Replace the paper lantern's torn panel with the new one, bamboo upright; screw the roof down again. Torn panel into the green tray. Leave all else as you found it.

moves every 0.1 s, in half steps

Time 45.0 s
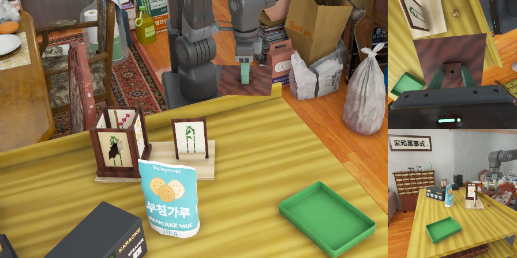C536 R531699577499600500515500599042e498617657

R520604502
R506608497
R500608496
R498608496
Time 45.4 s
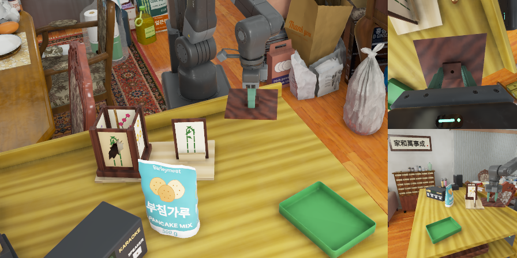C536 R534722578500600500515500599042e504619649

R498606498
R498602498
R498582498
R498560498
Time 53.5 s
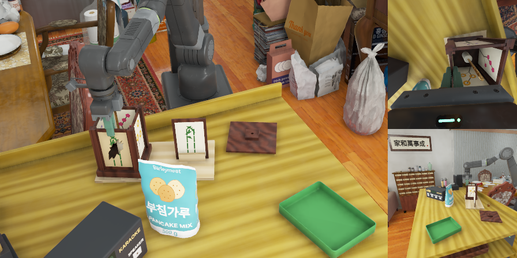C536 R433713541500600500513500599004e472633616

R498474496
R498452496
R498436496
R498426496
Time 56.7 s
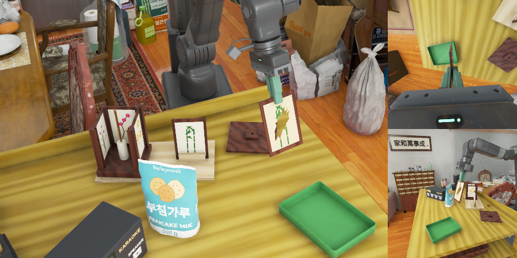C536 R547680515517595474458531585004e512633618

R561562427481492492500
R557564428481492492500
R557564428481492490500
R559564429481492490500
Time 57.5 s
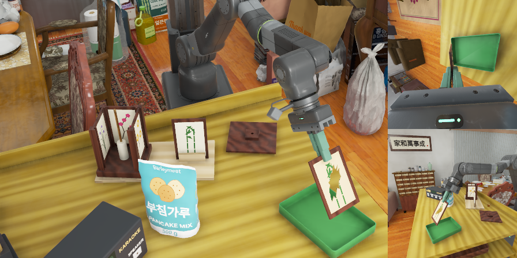C536 R572704488531583453454556569004e524649602

R519526470493498495500
R506512485
R499506494
hold
hold
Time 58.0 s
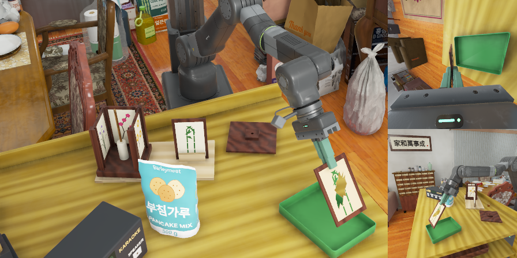C536 R574706486533581451455559567004e525652600

R499512494
R499524494
R501540492
R501552492
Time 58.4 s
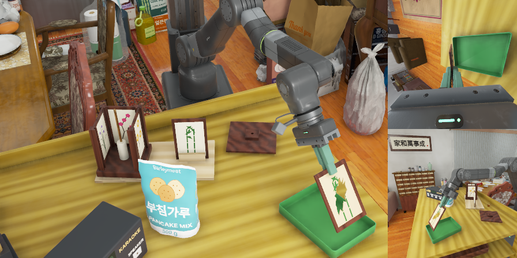C536 R574712485533581451455559567004e526654599

R503558490
R501556492
R499546494
R500536496
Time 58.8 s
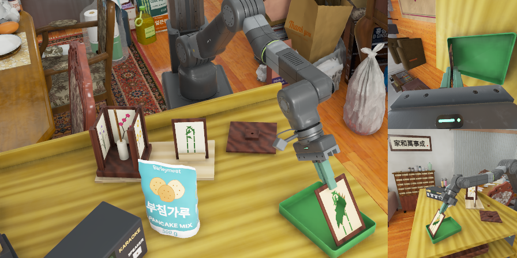C536 R575723484533581451455559567004e527657597

R500530496
R500524496500500500518
R503516492
R507510487500500500536
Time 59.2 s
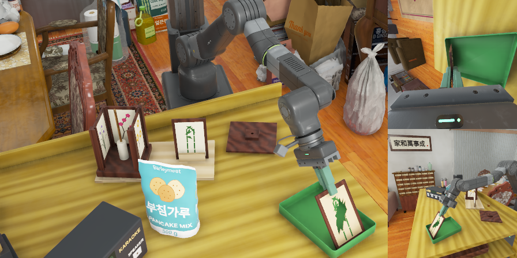C536 R576726483533581451455559567004e528658595

R503518492502500502500
R496530502507500505540
R489540511511500507527
R486548518513500507500
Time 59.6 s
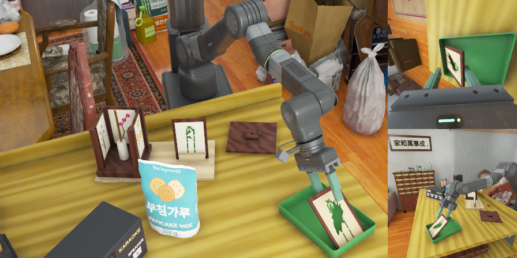C536 R575733485529585456453553570055e529661594

R482556522513500507500
R482558524513500509500
R482554520513500509500
R486546516511500507500
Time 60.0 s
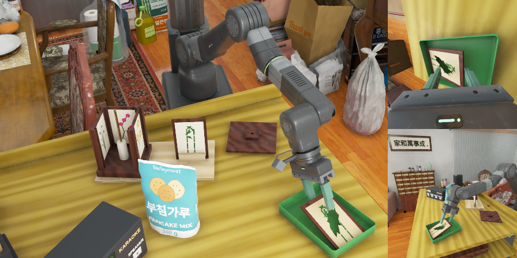C536 R571744490524590463450544575055e530663593

R487538511
R491528509504500502500
R493516509
R493510509
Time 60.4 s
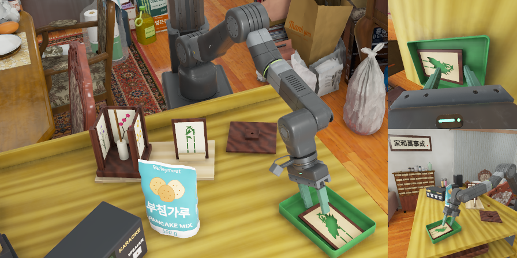C536 R569749493523591466449541576055e530663592

R491506509
R491504507
R492504505
hold
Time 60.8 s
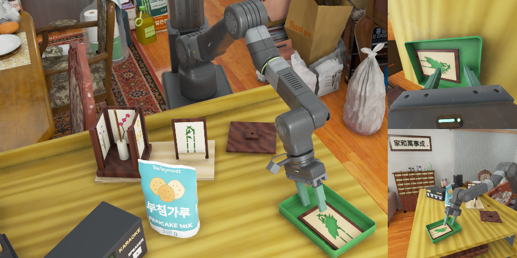C536 R568749494523591466449541576055e529661594

hold
R500502496
R500500496
R496492500
R493478507
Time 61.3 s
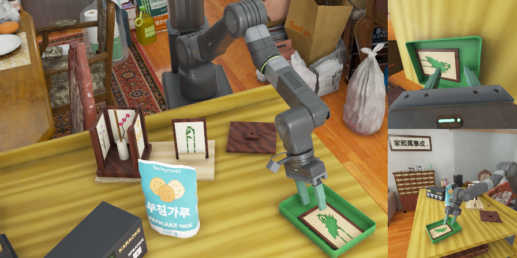C536 R568747495523591466449541576055e529660594

R486454516502500502500
R482436522504502504497
R478422524511506505500
R477414529519512508500
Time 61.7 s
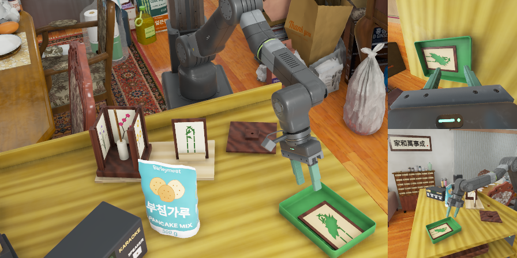C536 R564732500519593470451536579055e526653600

R473408529523516512500
R471404531526516513497
R467404534527518511500
R462408536527518511497
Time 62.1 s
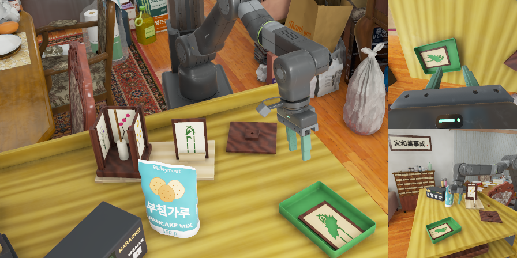C536 R558710508508599486460516590046e524650602

R448420544523520512500
R435434551521520510497
R419454557515520506500
R412476558511518505497
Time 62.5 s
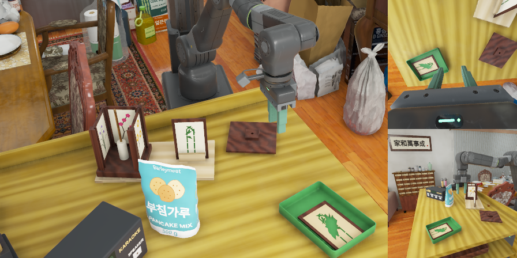C536 R543697520501600498473502596040e519643606

R408494558506516501500
R407506556504516500497
R407510556502516500500
R407512554500514502500
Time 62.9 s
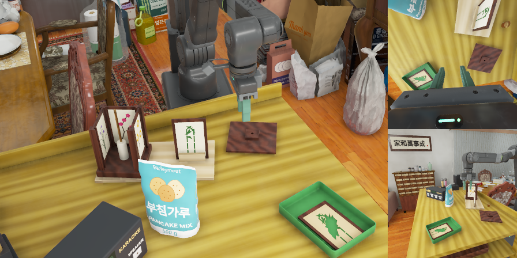C536 R523697533501600500484500599037e508631619

R407512554500514502500
R407510556500516500500
R407510556502516500500
R407512556502514502500
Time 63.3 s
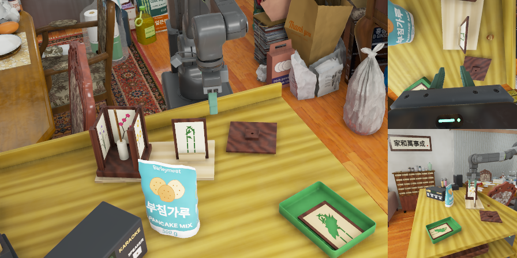C536 R502699546501600500496500600037e498624631

R413512551500514502500
R422508546500512500500
R443506532502508500500
R464506518502506502500
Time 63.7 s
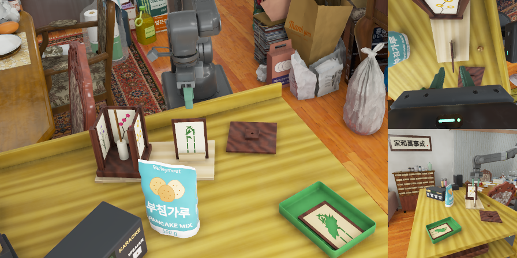C536 R488701555500600500504500600037e493620640

R483506506
R494504499500500500500
hold
hold
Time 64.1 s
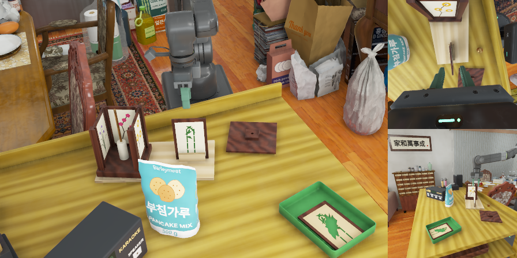C536 R487701555500600500504500600037e492620641

R498514496500500500497
R497530494
R499548494
R499558492
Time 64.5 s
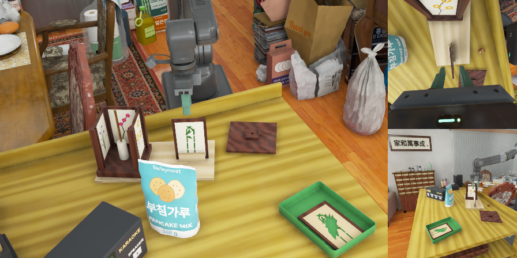C536 R487708555500600500504500600034e492621639

R499556492500500500497
R497546494
R498538496500500500497
R498530498
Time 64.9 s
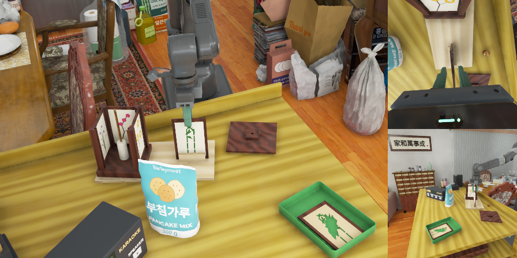C536 R487717554500600500504500600028e493622635

R498518498500500500496
hold
hold
R500502496500500500497
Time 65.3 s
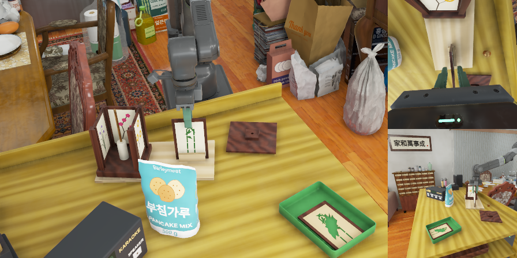C536 R487718555500600500504500600021e493622635

hold
R500502496500500500497
hold
R498502498502500500497
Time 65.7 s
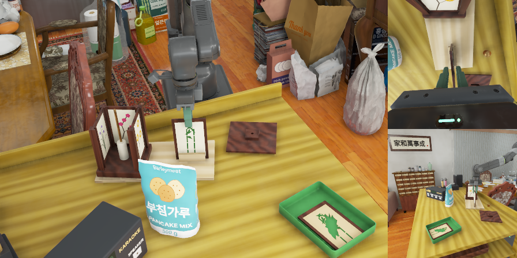C536 R487718554500600500504500600015e493622635

hold
R498504496500500500497
hold
R498504498500500500497
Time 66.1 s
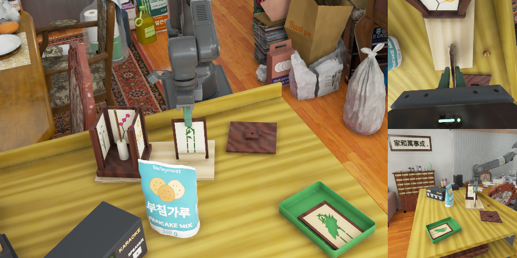C536 R487718554500600500504500600008e493622634

hold
R500502496500500500497
R500502496
hold
hold
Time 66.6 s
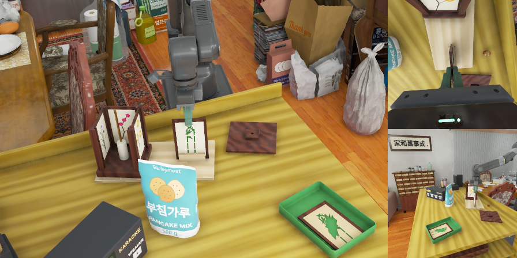C536 R487718555500600500504500600004e493622635

R498492496
R498478496500500500507
R498460496
R498452498
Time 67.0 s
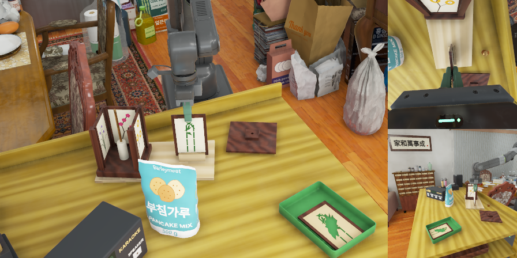C536 R487713554499600500504500600004e492622636

R498458498
R500472498
R500486496
hold
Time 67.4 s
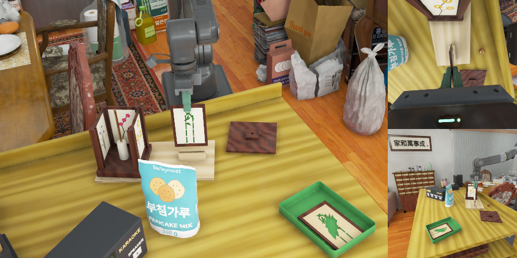C536 R487706555499600500504500600004e492621639

hold
hold
R498492496
R498474496
